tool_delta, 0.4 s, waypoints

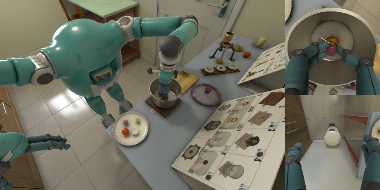R -301 369 67, 0 100 0, 72 0 69, 126, tips 0 -75 146, 12 74 147, -12 74 147. L 83 474 388, 0 100 -1, 30 1 95, 17, tips 0 17 145, 12 -16 146, -12 -18 146. Base. Camera 1422, -4 79 62, 100 5 0

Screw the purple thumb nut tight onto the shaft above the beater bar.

R500499500500500500500 L500500502500500467512t500507500i500495500m500495500 B500500500
